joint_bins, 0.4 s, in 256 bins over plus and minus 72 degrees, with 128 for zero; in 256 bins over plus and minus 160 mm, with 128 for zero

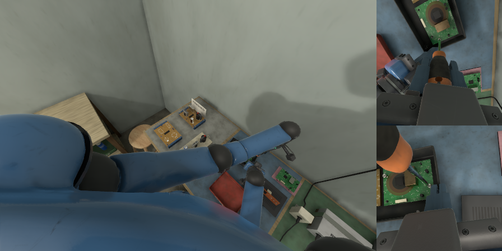R joints 4 -20 115 -15 -55 22, 448 -290 845, 62 -25 -74, -38 -92 -1, 2. L joints -51 54 43 0 -97 84, 478 -281 969, 0 0 -100, 54 -84 0, 33. Torso joints 708. Base. Camera 98 21 1622, 54 17 -83, 30 -95 0

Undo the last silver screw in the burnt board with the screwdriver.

128 128 128 128 128 128 1 128 127 130 128 127 41 62 128 128 128 128
